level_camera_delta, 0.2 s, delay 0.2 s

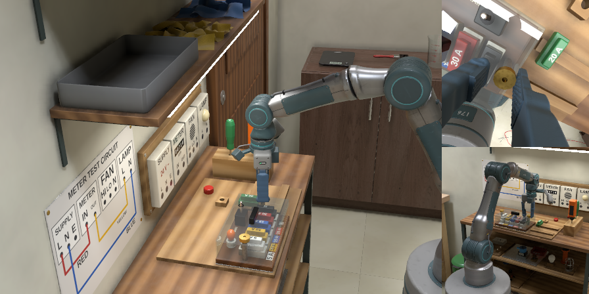R 87 883 1442, 1 100 0, 5 0 100, 34. Base. Camera 984, -2 45 89, 100 4 0

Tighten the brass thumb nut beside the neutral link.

R493499500499458500500 B500500500
